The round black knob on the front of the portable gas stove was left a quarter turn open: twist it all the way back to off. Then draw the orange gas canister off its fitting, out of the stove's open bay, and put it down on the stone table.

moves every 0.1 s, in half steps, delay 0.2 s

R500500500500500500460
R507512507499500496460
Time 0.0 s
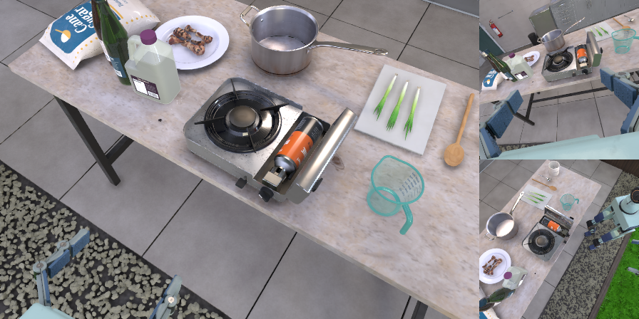C558 R459632295533541585590513459138e515568227

R518530520498500489460
R530548535497500485460
R538564544496498481460
R541570549497498477460
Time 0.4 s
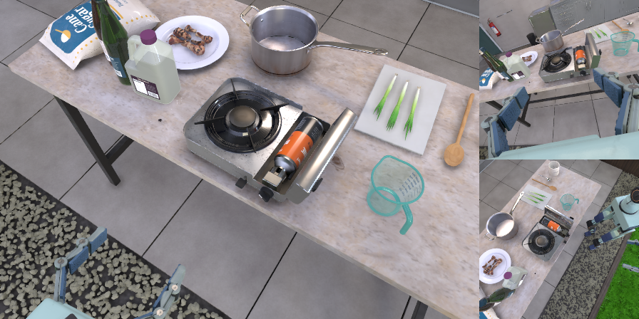C558 R462636298535540585591507458114e514568227

R543572550497498477460
R541572549495498476467
R541572547495500476500
R541574547495500476500
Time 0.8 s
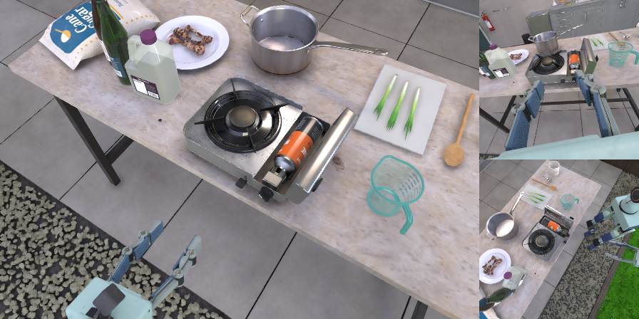C558 R471652308541535584591490460056e508571230

R541576547495498474500e453540511
R541574547493498474500e451546510
R540574545493498474500
R540576545495498474500
